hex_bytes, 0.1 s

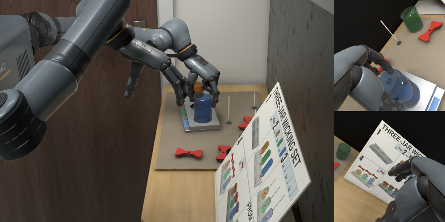R -47 469 1044, 0 100 0, 99 0 -13, 96, tips 17 -13 122, 29 106 123, 6 107 125, -18 107 121. L 85 661 1417, 0 100 0, -89 0 46, 38, tips 17 -8 124, 27 -80 125, 6 -45 64, -13 -42 57. Base. Camera 753, -2 44 90, 100 4 0

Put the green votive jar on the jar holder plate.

8008008008008008000008008008008008008008008008008008008008167D976E80080080082980080080080080080080080381980080280C800800800
